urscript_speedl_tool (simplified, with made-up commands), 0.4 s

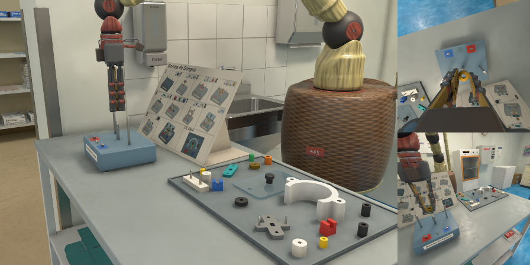R -250 227 1106, 1 100 -1, -35 1 94, 27. Camera 401, 0 28 96, 100 0 0

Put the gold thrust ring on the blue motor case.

speedl(in_tool([-0.001, 0.000, 0.036, 0.00, 0.00, 0.00]), a=5)
rq_move(223)
